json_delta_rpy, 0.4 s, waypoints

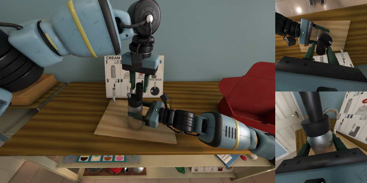R 493 14 135, 43 89 -15, 90 -43 0, 68. L 490 -6 257, 0 3 -100, 36 93 2, 39. Base. Head 0 38. Camera 200 0 463, 79 0 -61, 0 -100 0

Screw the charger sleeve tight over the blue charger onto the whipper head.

{"right": {"position": {"x": -0.6, "y": 0.3, "z": -0.1}, "rotation": {"roll": 0.3, "pitch": 0.0, "yaw": 0.0}, "grip": 0.57}, "left": {"position": {"x": -0.9, "y": 1.2, "z": -1.0}, "rotation": {"roll": -0.8, "pitch": -0.8, "yaw": 44.1}}, "base": {"forward": -0.1, "left": -0.3, "turn_left": 0.0}}
